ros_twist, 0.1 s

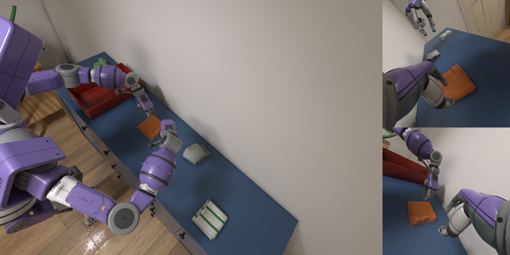R 536 -287 182, 17 19 -97, 65 71 26, 24, tips 15 19 124, 15 74 125, 6 43 75, -10 40 66. L 582 -82 66, -1 -5 -100, -1 100 -5, 22, tips 15 -21 124, 15 -72 125, 6 -43 75, -10 -40 66. Base. Camera 180 -614 1000, 49 26 -83, 67 -73 16

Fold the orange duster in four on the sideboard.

right_twist: {linear: {x: -0.005, y: 0.000, z: -0.006}, angular: {x: -0.04, y: -0.01, z: 0.00}}
right_gripper: {position: 0.024}
right_thumb: {thumb_x: 0.000, thumb_y: 0.000, thumb_z: 0.000}
right_index: {index_x: 0.000, index_y: 0.000, index_z: 0.000}
right_middle: {middle_x: 0.000, middle_y: 0.000, middle_z: 0.000}
right_ring: {ring_x: 0.000, ring_y: 0.000, ring_z: 0.000}
left_twist: {linear: {x: -0.001, y: -0.017, z: -0.056}, angular: {x: 0.00, y: -0.03, z: -0.02}}
left_gripper: {position: 0.022}
left_thumb: {thumb_x: 0.000, thumb_y: 0.000, thumb_z: 0.000}
left_index: {index_x: 0.000, index_y: 0.000, index_z: 0.000}
left_middle: {middle_x: 0.000, middle_y: 0.000, middle_z: 0.000}
left_ring: {ring_x: 0.000, ring_y: 0.000, ring_z: 0.000}
cmd_vel: {linear: {x: 0.000, y: 0.000}, angular: {z: 0.00}}
